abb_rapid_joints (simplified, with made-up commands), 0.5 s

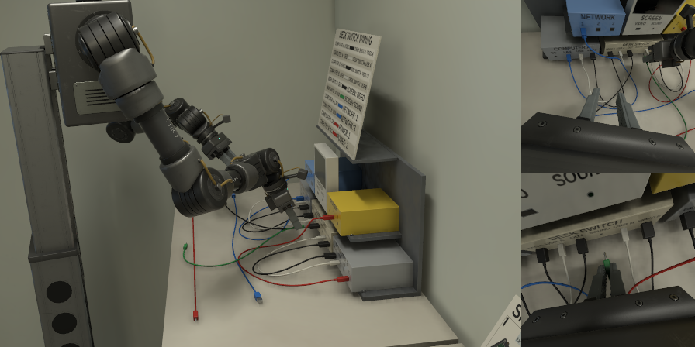R joints 22 7 -49 83 4 -80 56, 539 -88 865, 41 -9 -91, -21 -98 0, 9. L joints 6 35 -31 124 -41 -53 58, 443 155 983, 58 -41 -71, -57 -82 0, 31. Torso joints 927. Base. Camera -5 -1502 1486, 29 91 -29, 95 -31 -5
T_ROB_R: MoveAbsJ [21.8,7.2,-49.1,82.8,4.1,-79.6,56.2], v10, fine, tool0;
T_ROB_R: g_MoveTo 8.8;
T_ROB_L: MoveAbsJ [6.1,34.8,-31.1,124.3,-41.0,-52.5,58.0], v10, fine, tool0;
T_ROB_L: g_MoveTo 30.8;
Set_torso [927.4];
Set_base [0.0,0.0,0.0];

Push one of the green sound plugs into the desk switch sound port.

T_ROB_R: MoveAbsJ [24.1,4.6,-45.5,72.9,2.1,-72.7,54.6], v80, fine, tool0;
T_ROB_R: g_MoveTo 0.0;
Set_base [-0.1,0.0,0.0];
